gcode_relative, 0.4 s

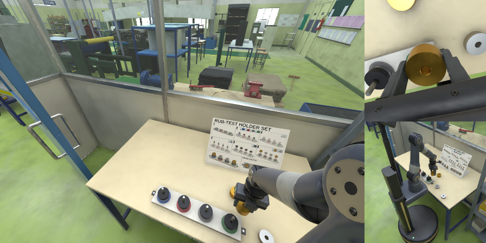R 338 33 123, 0 0 -100, 0 -100 0, 55. Base. Camera 21 186 753, 74 29 -61, 37 -93 0

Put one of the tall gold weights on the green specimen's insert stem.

G91 G1 X-37.1 Y26.5 Z3.1 A0.0 B0.0 C0.0 S45.8
